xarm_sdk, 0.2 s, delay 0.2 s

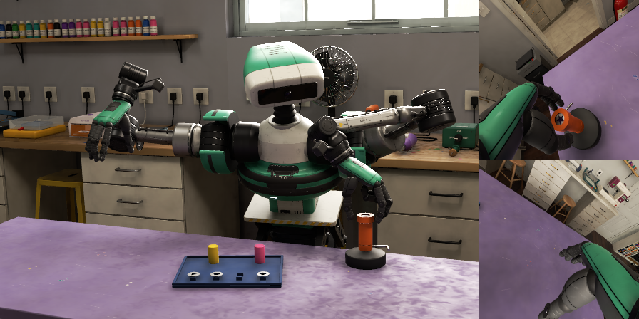R 445 -365 1061, 0 0 -100, 96 -29 0, 96, tips 15 -12 123, 21 106 124, 4 106 125, -13 107 122, -28 104 102. L 508 288 938, 1 -1 -100, -7 -100 1, 49, tips 15 -15 125, 24 -79 126, 6 -79 125, -10 -40 66, -21 -39 59. Base. Camera 2161 484 1401, -94 -28 -19, -28 96 -3
right.set_servo_cartesian([444.6, -365.4, 1061.1, -180.0, 0.0, 73.1])
right.set_gripper_position(850)
right.move_thumb(15.0, -12.0, 123.1)
right.move_index(21.1, 105.6, 124.2)
right.move_middle(4.0, 106.3, 125.3)
right.move_ring(-12.5, 106.7, 121.6)
right.move_little(-28.1, 104.4, 102.2)
left.set_servo_cartesian([507.5, 288.3, 937.8, 179.5, -0.6, -3.8])
left.set_gripper_position(437)
left.move_thumb(15.4, -14.8, 124.6)
left.move_index(24.0, -79.2, 125.8)
left.move_middle(6.4, -79.1, 124.9)
left.move_ring(-9.6, -40.1, 66.0)
left.move_little(-21.5, -39.5, 59.3)
base.move(0.0, 0.0, 0.0)

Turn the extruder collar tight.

right.set_servo_cartesian([444.6, -365.6, 1060.9, -179.9, -0.1, 73.1])
left.set_servo_cartesian([507.6, 290.1, 938.7, 179.7, 0.2, 32.8])
left.set_gripper_position(435)
left.move_thumb(15.8, -14.6, 124.6)
left.move_index(23.8, -79.3, 125.8)
left.move_ring(-9.6, -40.2, 66.1)
left.move_little(-21.3, -39.5, 59.0)
base.move(-0.1, 0.0, 0.0)
